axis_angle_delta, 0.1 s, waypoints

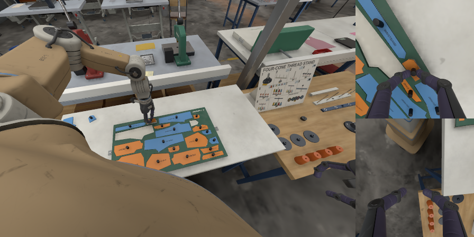R 328 -357 180, 0 0 -100, 84 54 0, 34, tips 0 -26 146, 0 25 146. L 341 346 40, -4 -2 -100, 98 21 -5, 8, tips 0 10 146, 0 -15 146. Base. Head 28 56. Camera 80 33 603, 49 26 -83, 47 -88 0

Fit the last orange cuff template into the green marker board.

right position: 0.0 0.0 0.0; rotation: -0.86 0.41 0.29 0.4; gripper: 3.4; thumb: 0.0 0.1 0.0; index: 0.0 0.1 0.0
left position: 0.0 -0.2 -0.3; rotation: 0.49 -0.32 -0.81 1.8; gripper: 0.0; thumb: 0.0 -0.5 -0.2; index: 0.0 0.8 -0.3
base: 0.0 0.0 0.0
